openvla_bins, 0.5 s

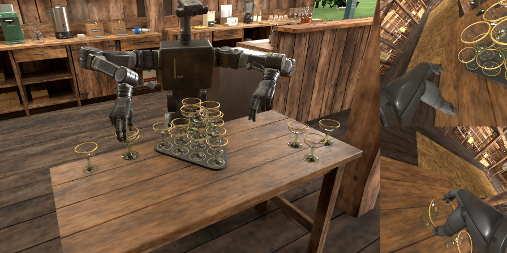R -246 26 1088, 1 90 43, -12 43 -90, 78, tips 15 3 124, 24 96 125, 6 96 125, -10 43 56, -22 42 51. L 283 -56 1159, 2 90 43, 56 -37 74, 96, tips 15 12 123, 24 -106 124, 6 -106 125, -10 -40 66, -22 -39 59. Base. Camera 1423, -2 -90 -43

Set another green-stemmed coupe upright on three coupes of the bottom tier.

182 72 174 128 120 124 167 128 126 130 128 130 128 128 130 129 128 128 128 128 128 128 219 155 137 127 106 117 255 128 128 128 128 128 128 128 128 128 128 128 128 128 128 128 128 128 128
